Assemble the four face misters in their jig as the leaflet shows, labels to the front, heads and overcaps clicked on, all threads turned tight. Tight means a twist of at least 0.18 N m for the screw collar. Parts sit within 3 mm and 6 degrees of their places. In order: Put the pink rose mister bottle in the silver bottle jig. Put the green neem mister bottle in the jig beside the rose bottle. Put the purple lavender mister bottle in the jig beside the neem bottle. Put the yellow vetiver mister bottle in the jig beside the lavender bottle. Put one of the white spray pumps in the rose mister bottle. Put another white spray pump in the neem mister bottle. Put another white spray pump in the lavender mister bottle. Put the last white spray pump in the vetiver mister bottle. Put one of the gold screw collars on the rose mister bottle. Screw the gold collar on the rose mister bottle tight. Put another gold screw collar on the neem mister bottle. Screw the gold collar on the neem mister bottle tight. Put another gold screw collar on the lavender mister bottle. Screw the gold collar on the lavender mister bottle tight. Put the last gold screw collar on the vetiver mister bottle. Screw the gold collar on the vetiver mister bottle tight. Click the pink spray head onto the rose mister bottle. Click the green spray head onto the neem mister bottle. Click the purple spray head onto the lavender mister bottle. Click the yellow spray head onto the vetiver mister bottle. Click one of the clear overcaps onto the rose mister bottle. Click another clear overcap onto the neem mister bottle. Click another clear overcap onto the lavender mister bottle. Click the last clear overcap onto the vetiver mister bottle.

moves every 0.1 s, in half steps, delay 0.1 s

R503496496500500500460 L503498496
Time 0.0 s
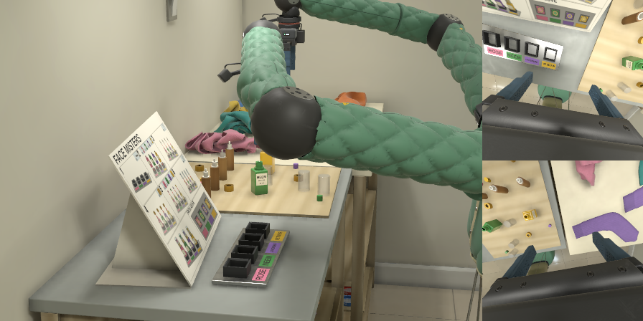C515 R534591837500600500518500598110e655565860 L511605689500600500518500598110e519568565

R494500489500500500460 L507498483500498500500
R480506474500500500460e462498496 L512498463500496500500
R463512453500500500460e447492491 L519496436500492500500
R447520439500500500480 L526496413500488500500
R437522429 L533496396500486500500
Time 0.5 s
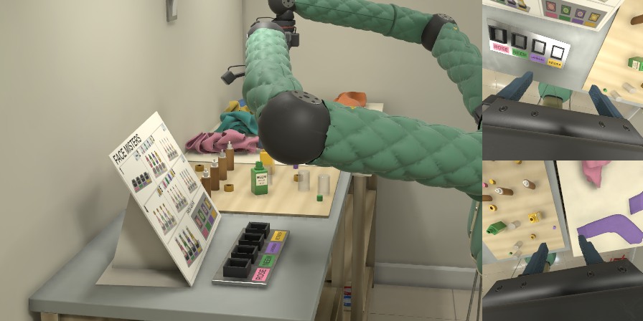C515 R526594829500600500517500598058e647563858 L514605678500600500512500599110e524570553

R435524427 L534498392500486500500e547514408
R433526424 L534498390500486500500e554516405
R431528424 L536496390500486500500e560518404
R433526426 L536496392500486500500e563522409
R433526426 L534496392500486500500e569524410
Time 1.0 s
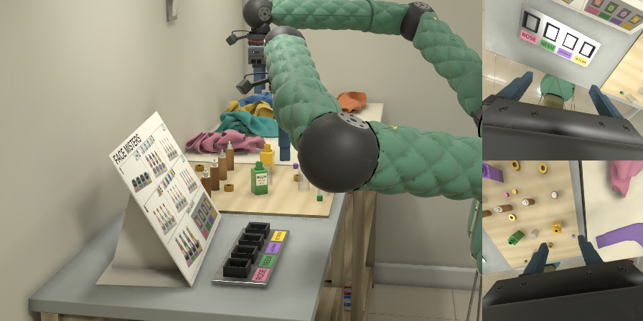C515 R508601810500600500518500598058e628554851 L522605650499600500500500600110e540573527

R431528424 L534498388500486498500
R431528424e406478452 L535498386500486498500
R431528424e407480448 L537498386498486500500
R433524424e407486446 L536498390498486500500
R433526426e405494446 L536498390500484500500
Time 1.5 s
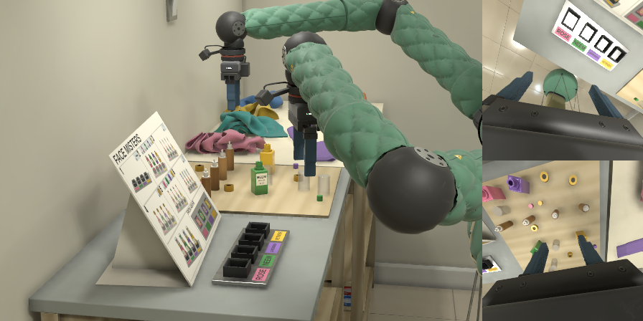C515 R489609791501600500518500598058e607548840 L531605621500600500487500599110e563581503

R433528426e406498442 L534498392500484500500
R431528426e407500438 L534496390498486500500
R431528426e407506436 L536498390498486498500
R433526428e411508435 L536496392500486500500
R433530428 L536496392500486500500
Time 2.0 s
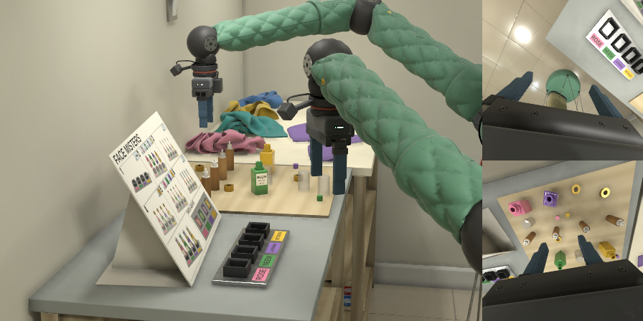C515 R471617771501600500518500598058e585547825 L539605592500600501474499597110e592592486

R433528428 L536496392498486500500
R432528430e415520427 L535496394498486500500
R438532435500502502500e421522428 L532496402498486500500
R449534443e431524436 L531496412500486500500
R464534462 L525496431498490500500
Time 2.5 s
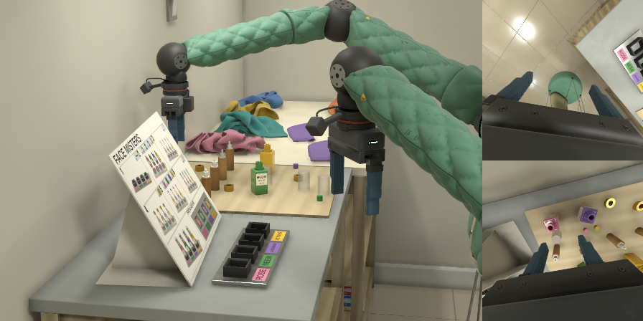C515 R454626754500600500518500598058e567551810 L547605565500600501462499593110e619604477

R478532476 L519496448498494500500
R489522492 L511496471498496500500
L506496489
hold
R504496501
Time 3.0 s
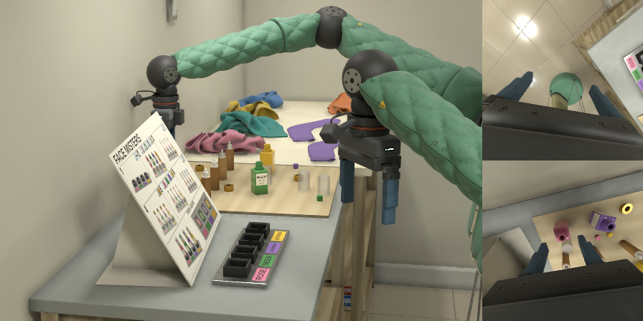C515 R450631750500600500518500598058e563554806 L549605557500600500459500591110e627607476

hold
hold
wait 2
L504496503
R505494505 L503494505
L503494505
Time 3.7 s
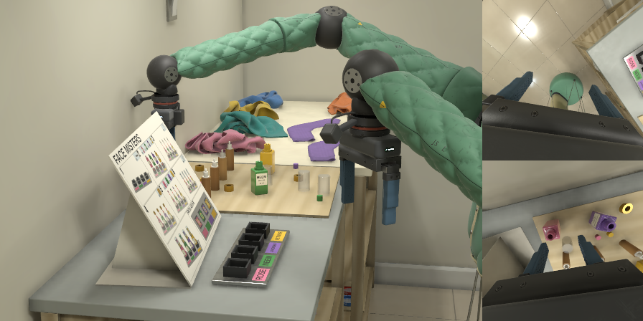C515 R451631750500600500518500598058e563554807 L549605557500600500459500591110e627607476

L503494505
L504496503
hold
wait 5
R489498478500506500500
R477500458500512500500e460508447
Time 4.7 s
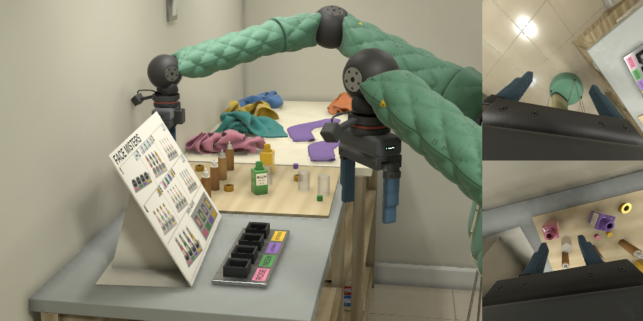C515 R451631750500600500519500598058e562554806 L549604558500600500459500591110e627606476

R482502463500510500500 Le494492497
R494498487
hold
hold
hold
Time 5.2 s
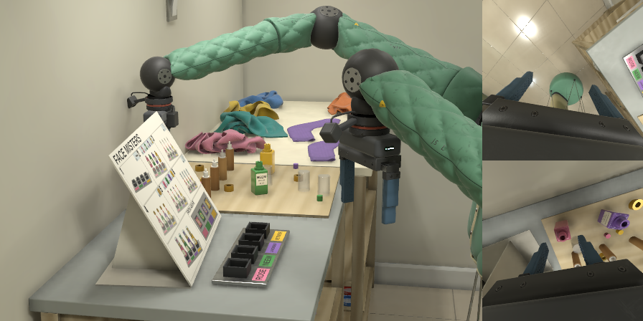C515 R447631745500600500524500597058e559554801 L549604558500600500459500591110e627606476

hold
hold
hold
hold
R502498500
hold
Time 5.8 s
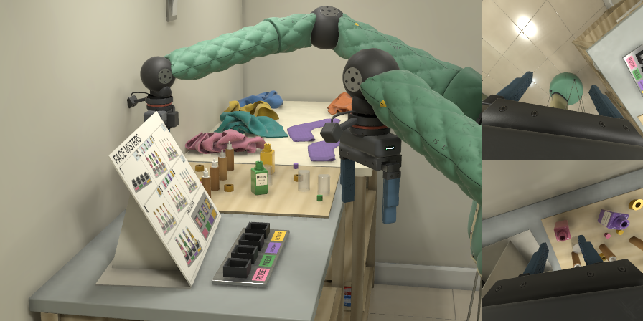C515 R447631744500600500524500597058e559554801 L549604558500600500459500591110e627606476

hold
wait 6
R504514503
R504536503
R504558503
R504564503e477534490
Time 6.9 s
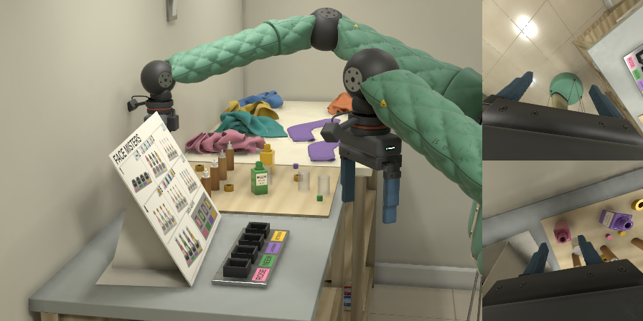C515 R447636744500600500524500597058e558557802 L549604558500600500459500591110e627606476

R504558503
R502542500
R504530503
R502516502
hold
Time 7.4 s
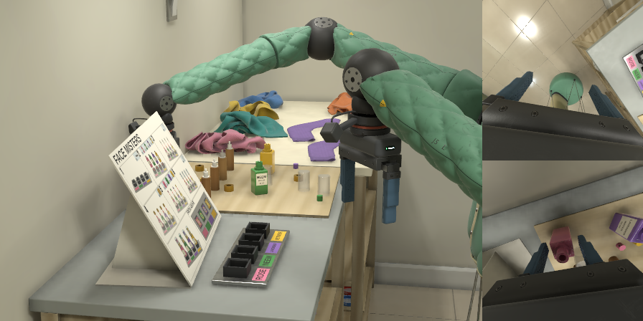C515 R447649744500600500524500597058e556562802 L549604558500600500459500591110e627606476

R502500500
R504498501500500500460
R504498501500500500460
R502496502500500500460
R502496502500500500460
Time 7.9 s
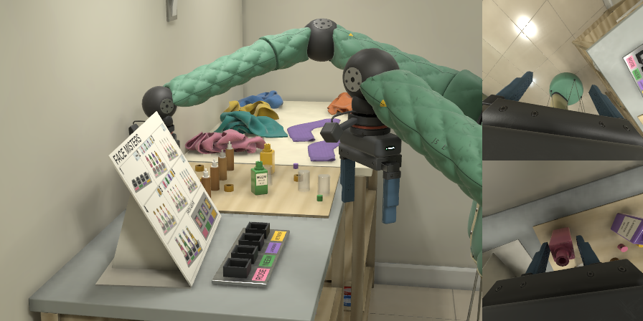C515 R447650744500600500524500597036e556562802 L549604558500600500459500591110e627606476

R502498502500500500465
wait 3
R504480501
R504460501e496488487
R502436500e500478486
R506424499e500476486
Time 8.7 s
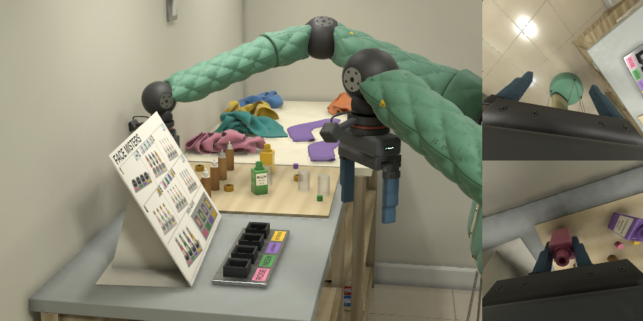C515 R447643744500600500524500597036e557558802 L549604558500600500459500591110e627606476

R531432485e512472498
R558446469e519468505
R582468455e522470512
R594480446e522472512
R594492442e517478507
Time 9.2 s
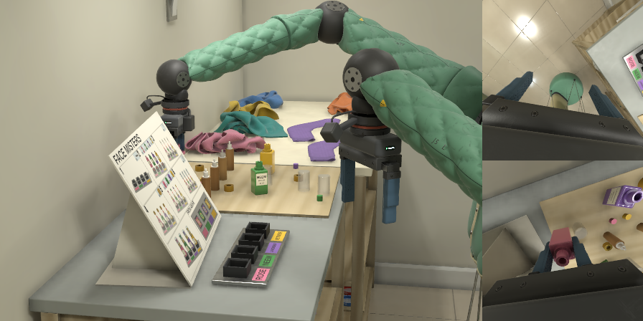C515 R462632735500600500524500597036e565549805 L549604558500600500459500591110e627606476

R593496438e514480502
R590496434e509480495
R587496429500498500500e502480486
R584496422e498478477
R578496418e491480470
